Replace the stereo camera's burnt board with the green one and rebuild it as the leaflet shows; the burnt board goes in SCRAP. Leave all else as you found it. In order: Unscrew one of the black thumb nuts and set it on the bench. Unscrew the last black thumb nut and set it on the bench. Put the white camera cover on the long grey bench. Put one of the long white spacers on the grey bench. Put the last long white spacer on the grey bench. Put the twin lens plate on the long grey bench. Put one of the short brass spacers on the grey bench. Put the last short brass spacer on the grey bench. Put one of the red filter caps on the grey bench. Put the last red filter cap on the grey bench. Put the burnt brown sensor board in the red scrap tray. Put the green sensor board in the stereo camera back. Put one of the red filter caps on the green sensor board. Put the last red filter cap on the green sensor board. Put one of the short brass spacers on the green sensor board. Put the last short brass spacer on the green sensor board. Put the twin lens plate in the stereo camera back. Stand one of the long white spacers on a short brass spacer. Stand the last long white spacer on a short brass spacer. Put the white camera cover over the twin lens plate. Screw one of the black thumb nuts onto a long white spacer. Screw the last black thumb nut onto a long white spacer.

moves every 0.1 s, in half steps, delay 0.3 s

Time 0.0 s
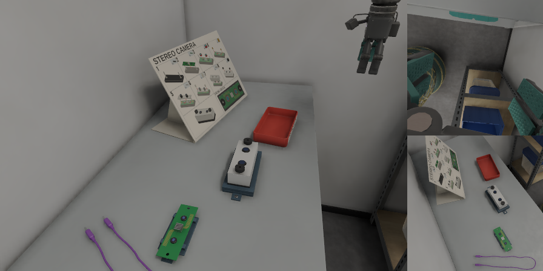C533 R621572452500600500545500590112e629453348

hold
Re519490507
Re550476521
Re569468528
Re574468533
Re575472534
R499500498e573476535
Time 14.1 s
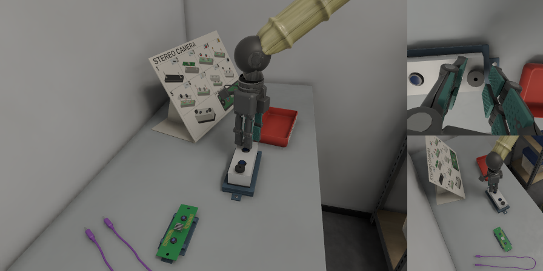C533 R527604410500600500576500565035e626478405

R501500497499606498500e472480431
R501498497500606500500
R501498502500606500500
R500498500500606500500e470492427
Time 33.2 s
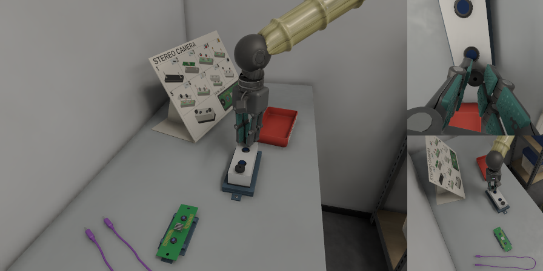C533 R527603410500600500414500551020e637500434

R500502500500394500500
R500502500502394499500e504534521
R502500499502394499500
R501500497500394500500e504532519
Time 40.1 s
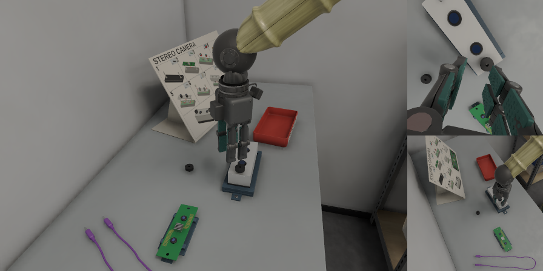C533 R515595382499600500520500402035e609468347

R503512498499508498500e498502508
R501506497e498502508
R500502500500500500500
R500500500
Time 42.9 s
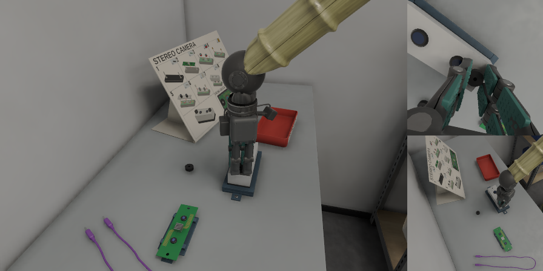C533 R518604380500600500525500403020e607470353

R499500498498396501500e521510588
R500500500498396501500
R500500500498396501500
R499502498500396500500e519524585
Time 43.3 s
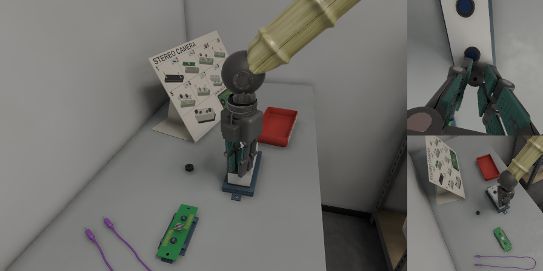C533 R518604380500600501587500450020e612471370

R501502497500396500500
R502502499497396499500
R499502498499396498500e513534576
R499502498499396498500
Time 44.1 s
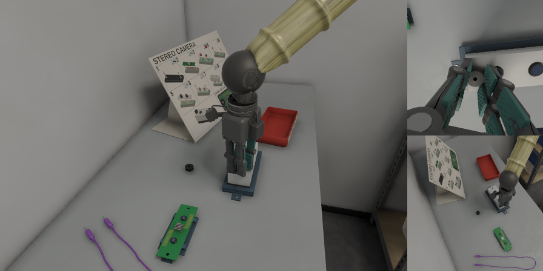C533 R518604380500600500547500588020e618483403

R499502498500396500500e508546551
R499502498500396500500
R500502500500398500500e506544545
R501502497500396500500
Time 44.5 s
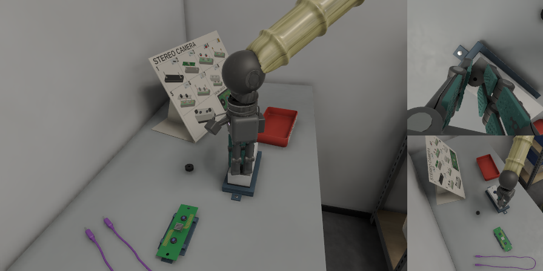C533 R518604380500600501470499595020e620492415

R501502497500396500500e506540536
R501502497500396500500
R500502500499396498500e504542533
R502502499499396498500
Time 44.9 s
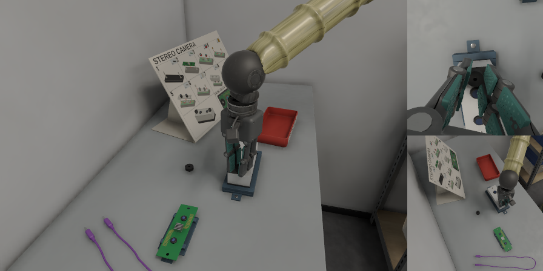C533 R518604380500600501411499546020e621501423

R502502499499396498500e502540527
R501502497500396500500
R499502498500396500500e500534519
R499502498502396499500e497536518
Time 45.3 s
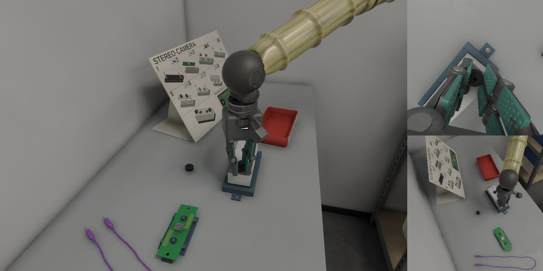C533 R518604380500600500405500468020e622509430

R501502497502396499500
R502502499502396499500e499530514
R502502499502396499500
R500502500502396499500e497528511
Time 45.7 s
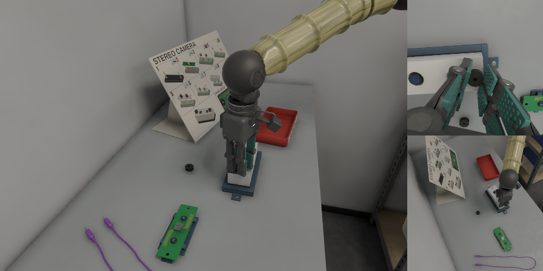C533 R518604380500600500456500410020e622516434

R499502498502402499500
R499502498500440500500
R501502497500480500500
hold
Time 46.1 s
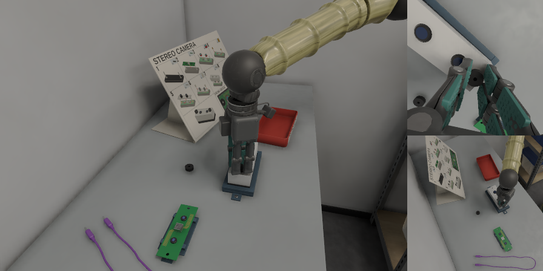C533 R518604380500600500531500405020e622522437

R500502500
R500502500500508500515
R500502500500544500500e501494497
R500502500500582500500
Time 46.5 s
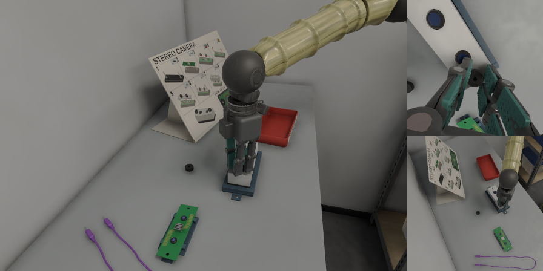C533 R518604380500600500540500408020e622523437

R501498497500600500500e500474488
R501496497500604500500
R499498498500604500500e501470486
R500498500500604500500
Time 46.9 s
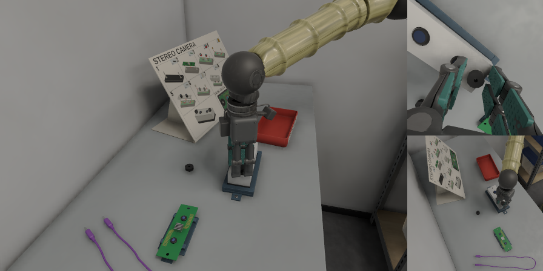C533 R518604380500600500489500401035e622519435

R500498500500604500500e501472486
R499498498500604500500
R499500498500604500500e499468479
R500498500500604500500
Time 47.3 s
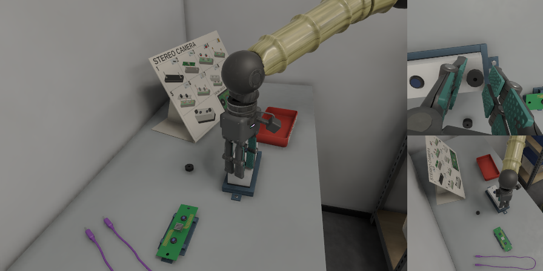C533 R518604380500600500421500438035e622513432

R502498499500602500500e500464477
R502498499500602500500
R499500498500604500500e497464472
R499498498500604500500
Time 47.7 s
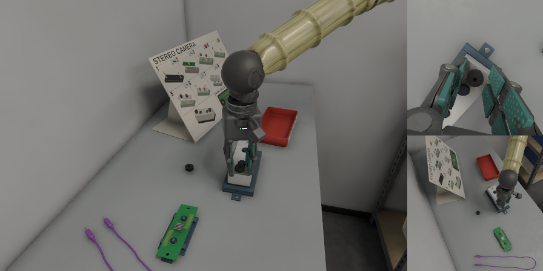C533 R518604380500600500401500513035e622505427

R500500500500604500500e495462465
R500498500500604500500
R501500497500602500500e494460459
R499498498500602500500
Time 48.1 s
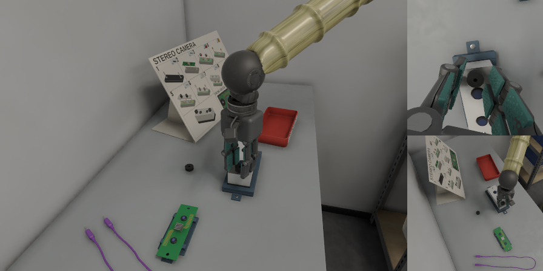C533 R518604380500600500440500580035e621497420

R500498500500604500500e493460453
R500498500500604500500
R500498500500604500500
R502500499500604500500e490464441
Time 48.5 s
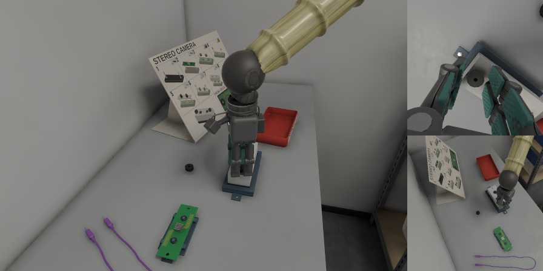C533 R518604380500600500514500599035e619488410

R501500497500602500500
R500498500500602500500
R500498500500604500500e487470433
R499498498500604500500
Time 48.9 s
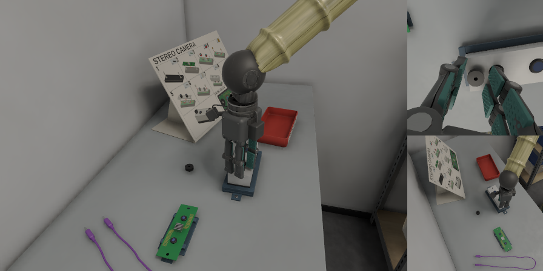C533 R518604380500600500581500559035e617479396

R500500500500602500500
R500498500500602500500e483478426
R501500497500602500500
R500500500500602500500e482488424
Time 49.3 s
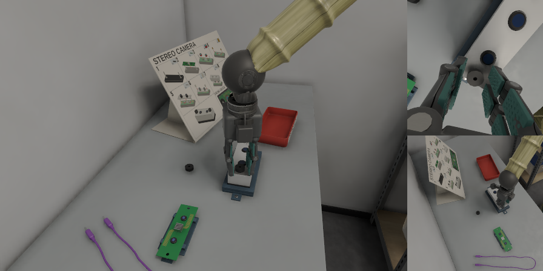C533 R518604380500600500599500484035e614473380

R500500500500604500500
R500500500500604500500e481496423
R502500499500602500500
R502500499500596500482
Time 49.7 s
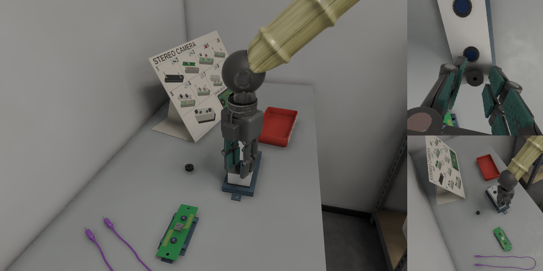C533 R518604380500600500558500418035e610470363

R500500500500564500500
R499500498500520500500
R500500500500462500500e509498534
R500500500502416499500
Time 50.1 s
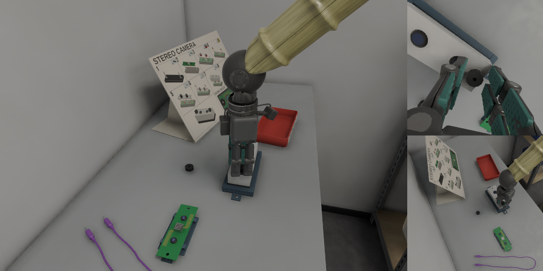C533 R518604380500600500495500400021e606470348

R500500500500398500494e519498582
R501500497500394500500
R501500497500394500500e520506586
R499500498500396500500
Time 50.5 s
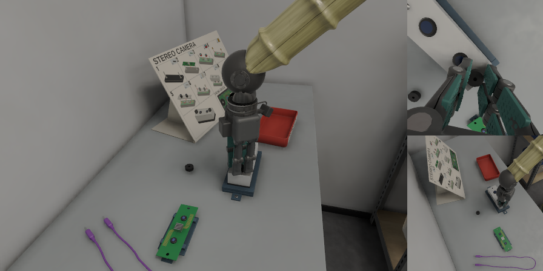C533 R518604380500600500543500410020e609470359

R499500498497396499500
R499500498497396499500e518522587
R501500497498396501500
R502502499498396501500e518530583
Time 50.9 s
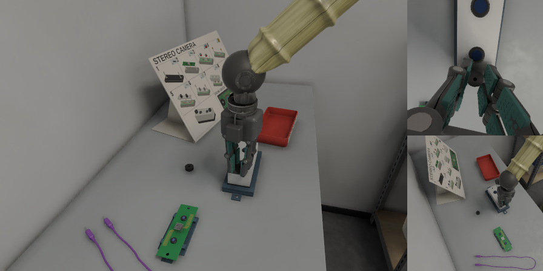C533 R518604380500600501595500468020e613472376

R500502500499396498500
R499502498499396498500e513538576
R499502498500396500500
R502502499500396500500e511542568
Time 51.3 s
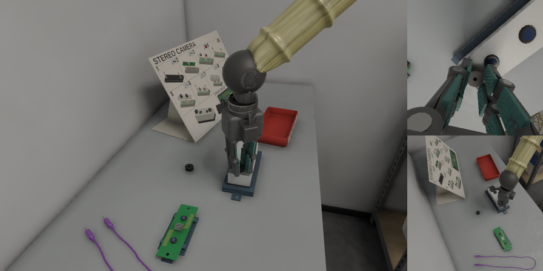C533 R518604380500600501589500546020e617477393

R502502499499396498500
R500500500499396498500
R499500498499396498500e507544554
R499502498500396500500
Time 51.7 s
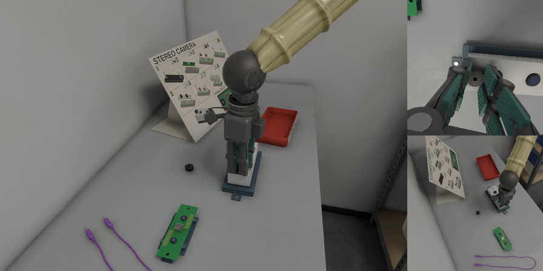C533 R518604380500600501529500596020e619486408

R500502500500396500500e507544547
R502500499500396500500
R499500498500396500500e505544539
R499500498500396500500
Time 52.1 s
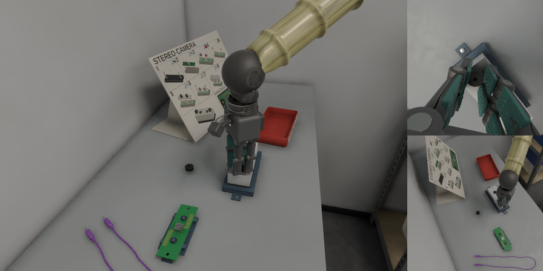C533 R518604380500600500452500588020e621495418

R500500500500396500500e504540533
R502502499500396500500
R502500499500396500500e502538527
R500500500500396500500
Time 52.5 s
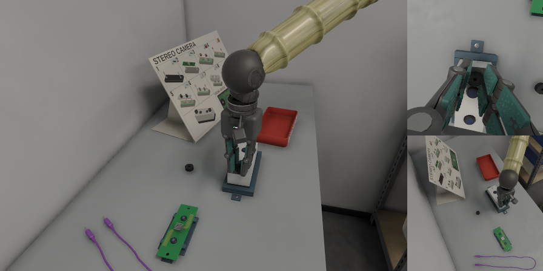C533 R518604380500600500404500527020e622504426

R499500498500396500500e502536522
R499500498500396500500
R502500499500396500500e500534519
R502500499500396500500
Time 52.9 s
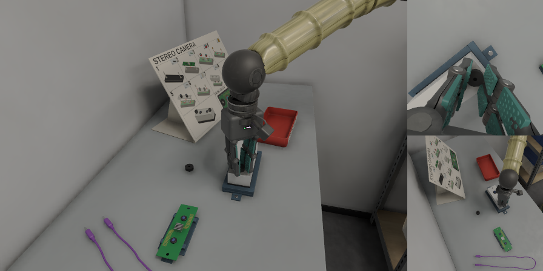C533 R518604380500600500413500450020e622512431

R500500500502396499500e497532514
R500500500502396499500
R500500500502396499500e498530513
R500500500502402499500
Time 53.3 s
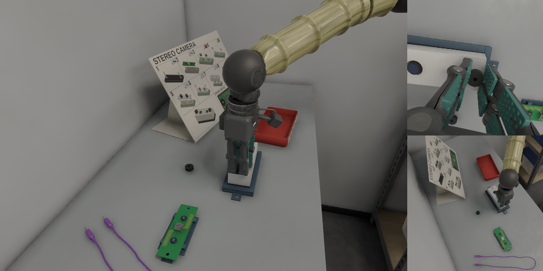C533 R518604380499600500475500403020e623519435

R499500498500440500500
R499500498500480500500
hold
hold
